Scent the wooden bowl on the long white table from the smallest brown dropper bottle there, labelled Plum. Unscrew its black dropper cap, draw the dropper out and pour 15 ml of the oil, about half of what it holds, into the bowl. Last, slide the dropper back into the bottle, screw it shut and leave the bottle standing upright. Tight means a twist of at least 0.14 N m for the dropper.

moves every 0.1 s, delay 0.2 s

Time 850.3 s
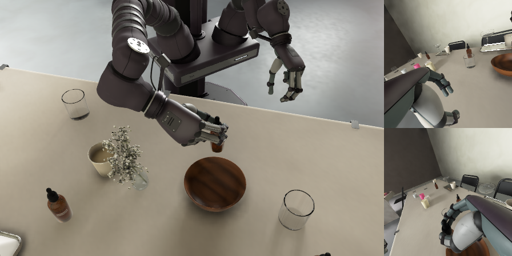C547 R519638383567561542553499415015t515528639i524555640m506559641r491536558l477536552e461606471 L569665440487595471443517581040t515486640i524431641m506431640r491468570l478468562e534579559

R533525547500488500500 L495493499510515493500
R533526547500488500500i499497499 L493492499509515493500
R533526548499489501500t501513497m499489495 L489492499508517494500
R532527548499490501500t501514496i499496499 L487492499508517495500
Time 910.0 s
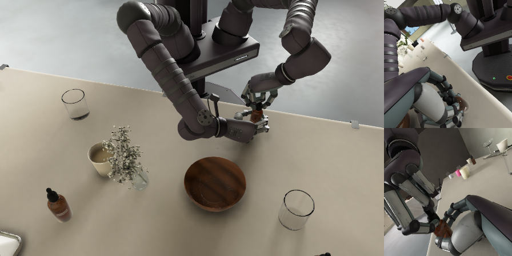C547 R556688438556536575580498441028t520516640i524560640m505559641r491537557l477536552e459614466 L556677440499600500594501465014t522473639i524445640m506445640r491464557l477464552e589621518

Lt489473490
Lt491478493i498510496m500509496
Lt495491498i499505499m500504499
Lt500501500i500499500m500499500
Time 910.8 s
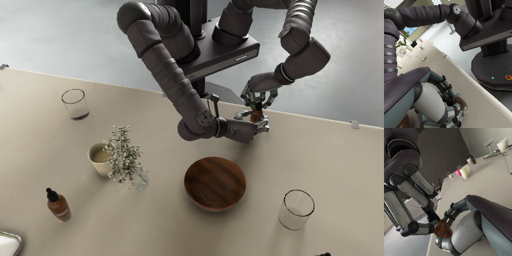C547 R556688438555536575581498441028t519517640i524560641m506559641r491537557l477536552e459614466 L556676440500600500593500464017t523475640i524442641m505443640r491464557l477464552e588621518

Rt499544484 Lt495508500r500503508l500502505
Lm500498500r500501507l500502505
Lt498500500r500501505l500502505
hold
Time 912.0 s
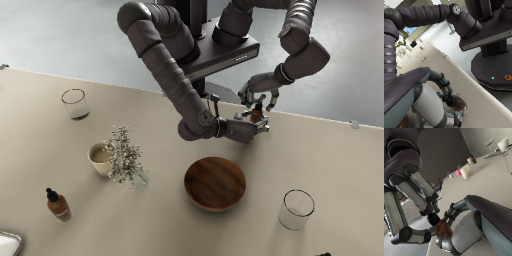C547 R555688438555536576581499442028t518517640i524560641m506559641r491537557l477536552e460614465 L556677440500600500593500464045t516489640i524428641m506428640r491468570l477468563e588621518

Rt501497500i500503500m500502500
Rt501496500i500505500m500504500
Rt499491499i500513500m500514499r500498505l501498504
Rt498482499i500521500m500524499r500496508l501497506
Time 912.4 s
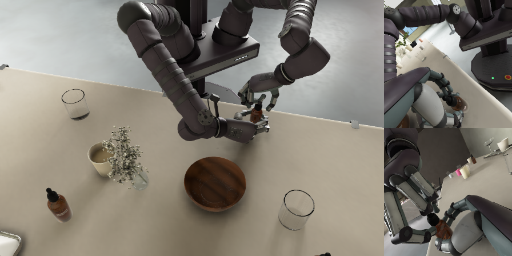C547 R555688438555536575581499441034t519513640i524563641m507562641r491537557l477536552e460614466 L556677440500600500593500464045t516489640i524428641m506428640r491468570l477468563e588621518

Rt497488499m500518499r500496508l501497507
Rt498495500r500499506l500498505
Ri499502500r500500505l500499504
Rt499501500r500500503
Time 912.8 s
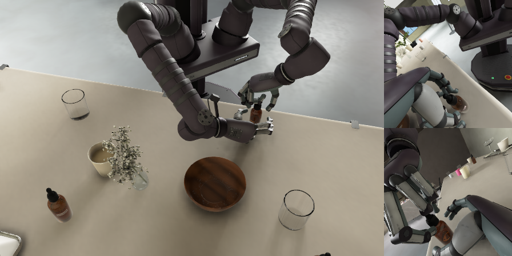C547 R555688438555536575581499441070t517498639i524582641m507583641r491533565l478533558e460614466 L556677440500600500593500464045t516489640i524428641m506428640r491468570l477468563e588621518

L500497502
Rr500500501l500500501 L500495502
L500490502
L500486501
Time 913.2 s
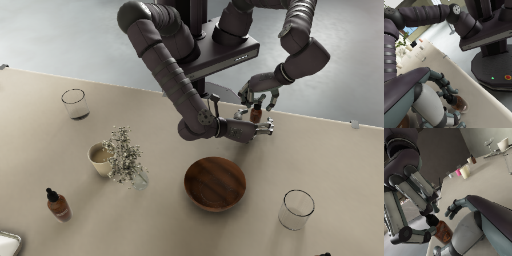C547 R555688438555536575581499441070t515499640i523584641m507585640r491532569l478532562e460614466 L556676440500600500593500464045t516489640i524428641m506428640r491468570l477468563e588621518

L500480501
L501475501
L501469502
L500464502
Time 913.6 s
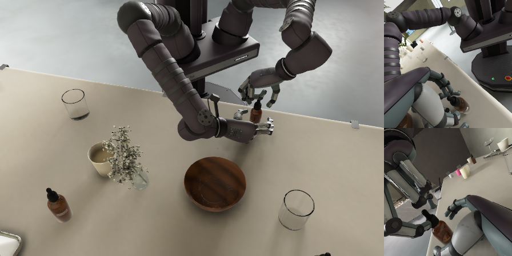C547 R555688438555536575581499441070t515499639i523584641m507585640r491533570l478532563e460614466 L556672440500600500593500464045t516489640i524428641m506428640r491468570l477468563e587620518

L500462502
L500462501
L500466502
L500472502
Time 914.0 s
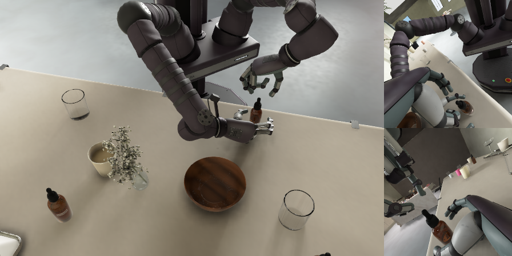C547 R555688438555536575581499441070t515499639i523584641m507585640r491533570l478532563e460614466 L556661440500600500593500464045t516489640i524428641m506428640r491468570l477468563e582617517

L500479502
L500486502
L500492502
hold
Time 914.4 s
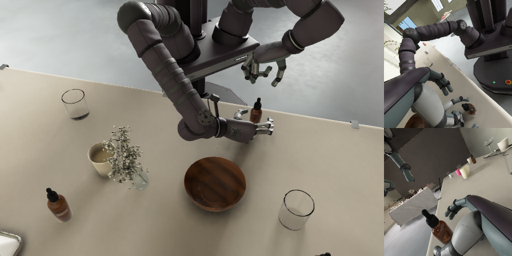C547 R555688438555536575581499441070t515499639i523584641m507585640r491533570l478532563e460614466 L556650440500600500593500464045t516489640i524428641m506428640r491468570l477468563e574617515

R499499500
R498498499
R496498496
R494497493
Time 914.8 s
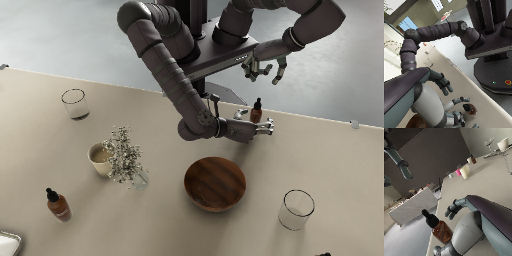C547 R555688438555536575581499441070t515499639i523584641m507585640r491533570l478532563e460614466 L556649440500600500593500464045t516489640i524428641m506428640r491468570l477468563e569618514

R490497488
R487495483
R483493479
R482491476
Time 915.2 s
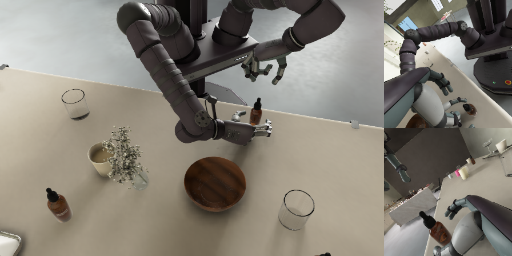C547 R553687436555536575581499441070t515499639i523584641m507585640r491533570l478532563e459615465 L556649440500600500593500464045t516489640i524428641m506428640r491468570l477468563e569618514

R481490477
R483490479
R487492483
R491494488
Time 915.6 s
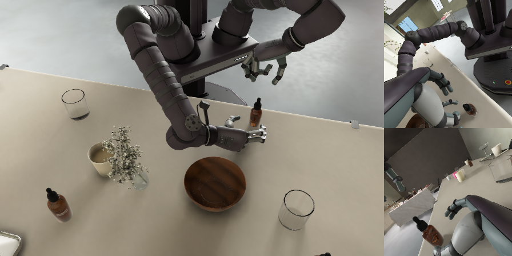C547 R547685426555536575581499441070t515499639i523584641m507585640r491533570l478532563e459616465 L556649439500600500593500464045t516489640i524428641m506428640r491468570l477468563e569618514

R495496494
hold
hold
hold
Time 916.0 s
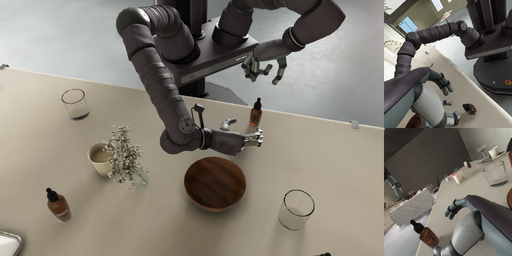C547 R544683422555536575581499441070t515499639i523584641m507585640r491533570l478532563e459618464 L556649439500600500593500464045t516489640i524428641m506428640r491468570l477468563e569618514

hold
hold
L500500503
L500500504
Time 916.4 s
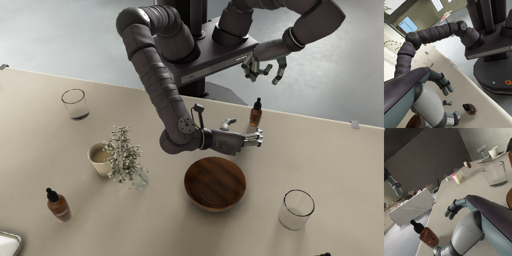C547 R543683422555536575581499441070t515499639i523584641m507585640r491533570l478532563e459618464 L556649440500600500593500464045t516489640i524428641m506428640r491468570l477468563e569618514

hold
hold
hold
hold
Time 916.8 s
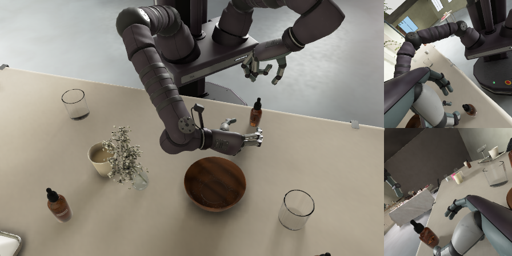C547 R544683422555536575581499441070t515499639i523584641m507585640r491533570l478532563e459618464 L556649440500600500593500464045t516489640i524428641m506428640r491468570l477468563e571617515

hold
hold
hold
R500499501
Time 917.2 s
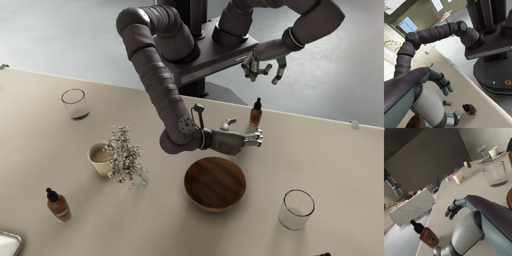C547 R544683422555536575581499441070t515499639i523584641m507585640r491533570l478532563e458618464 L556649440500600500593500464045t516489640i524428641m506428640r491468570l477468563e572617515

hold
hold
hold
hold
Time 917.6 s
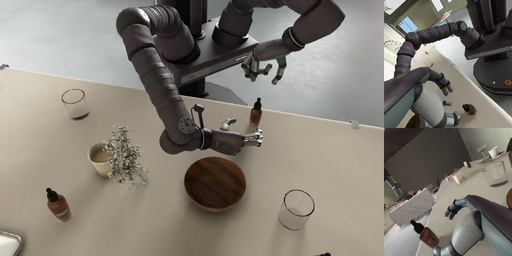C547 R543683422555536575581499441070t515499639i523584641m507585640r491533570l478532563e458618464 L556649440500600500593500464045t516489640i524428641m506428640r491468570l477468563e572617515

hold
hold
hold
hold
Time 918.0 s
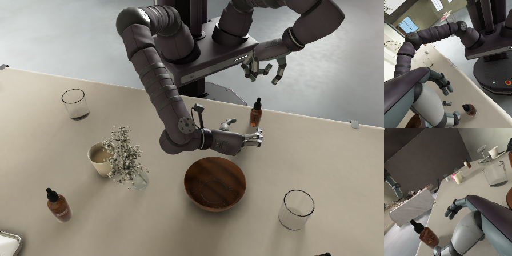C547 R543683422555536575581499441070t515499639i523584641m507585640r491533570l478532563e458618464 L556649440500600500593500464045t516489640i524428641m506428640r491468570l477468563e572617515

hold
hold
hold
hold
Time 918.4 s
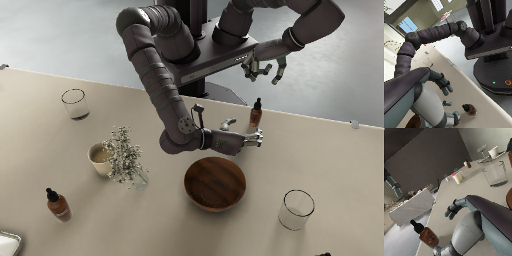C547 R543683422555536575581499441070t515499639i523584641m507585640r491533570l478532563e458618464 L556649440500600500593500464045t516489640i524428641m506428640r491468570l477468563e572617515

done
